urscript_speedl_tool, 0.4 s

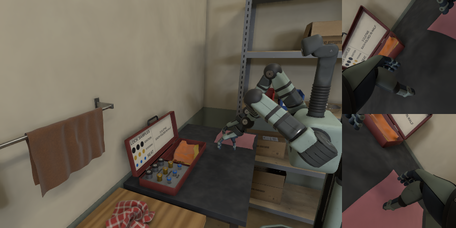R 393 562 1256, -1 100 0, -94 -1 34, 70, tips 12 -2 105, 17 80 106, 3 80 105, -11 81 102. L 325 562 1083, -1 100 0, 94 1 -34, 70, tips 12 2 105, 18 -80 106, 3 -80 105, -11 -81 102. Base. Camera 616, -1 30 95, 100 2 0

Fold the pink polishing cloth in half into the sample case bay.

speedl(in_tool([0.009, 0.001, -0.003, 0.00, -0.01, 0.00]), a=5) # right
rq_move(35) # right
set_thumb([0.000, 0.000, 0.000]) # right
set_index([0.000, 0.000, 0.000]) # right
set_middle([0.000, 0.000, 0.000]) # right
set_ring([0.000, 0.000, 0.000]) # right
speedl(in_tool([-0.009, -0.001, -0.001, 0.00, 0.01, 0.00]), a=5) # left
rq_move(35) # left
set_thumb([0.000, 0.000, 0.000]) # left
set_index([0.000, 0.000, 0.000]) # left
set_middle([0.000, 0.000, 0.000]) # left
set_ring([0.000, 0.000, 0.000]) # left
set_base([0.000, -0.049, -0.034])
